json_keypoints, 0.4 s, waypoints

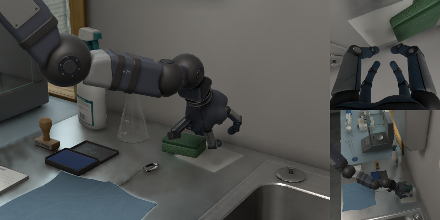R 550 -194 982, 65 5 -76, 69 38 62, 42, tips 0 -29 146, 29 0 147, 0 29 147, -29 0 147. Base. Camera -495 -768 1498, 76 53 -36, 57 -82 0
{"arm": {"points": [472.1, -199.8, 1073.1, 529.1, -205.8, 963.2, 571.8, -182.2, 1001.6], "thumb": [0.0, -29.1, 146.4], "index": [29.3, 0.0, 146.7], "middle": [0.0, 29.0, 146.7], "ring": [-29.0, 0.0, 146.7]}, "base": [0.0, 0.0, 0.000]}

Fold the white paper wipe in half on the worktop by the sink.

{"arm": {"points": [471.9, -210.2, 1049.3, 529.1, -211.8, 937.8, 577.8, -189.3, 985.7], "thumb": [0.0, -34.1, 146.4], "index": [34.4, 0.0, 146.7], "middle": [0.0, 34.0, 146.7], "ring": [-34.0, 0.0, 146.7]}, "base": [-0.2, 0.5, 0.000]}
